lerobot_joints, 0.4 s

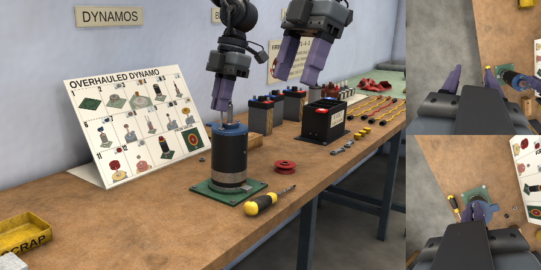R joints 55 14 -105 85 -45 -39 110, 381 19 224, 21 17 -96, 61 -79 0, 8. L joints 3 52 -74 131 60 -85 49, 265 239 326, 31 18 -94, 50 -87 0, 56. Torso joints 774. Base. Camera 424 893 427, 0 -95 -30, -100 1 -1
{"right_j1.pos": 54.6, "right_j2.pos": 14.3, "right_j3.pos": -104.7, "right_j4.pos": 85.3, "right_j5.pos": -45.1, "right_j6.pos": -38.5, "right_j7.pos": 109.7, "right_grip.pos": 8, "left_j1.pos": 2.9, "left_j2.pos": 51.9, "left_j3.pos": -74.2, "left_j4.pos": 130.9, "left_j5.pos": 60.2, "left_j6.pos": -85.2, "left_j7.pos": 49.0, "left_grip.pos": 60, "t1.pos": 773.6, "forward.pos": 0.0, "left.pos": 0.0, "turn_left.pos": 0.0}

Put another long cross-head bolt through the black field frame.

{"right_j1.pos": 52.7, "right_j2.pos": 12.2, "right_j3.pos": -108.1, "right_j4.pos": 79.1, "right_j5.pos": -38.9, "right_j6.pos": -36.2, "right_j7.pos": 105.9, "right_grip.pos": 0, "left_j1.pos": 2.8, "left_j2.pos": 51.8, "left_j3.pos": -74.0, "left_j4.pos": 130.8, "left_j5.pos": 60.3, "left_j6.pos": -85.1, "left_j7.pos": 48.8, "left_grip.pos": 60, "t1.pos": 774.0, "forward.pos": 0.0, "left.pos": 0.0, "turn_left.pos": 0.0}
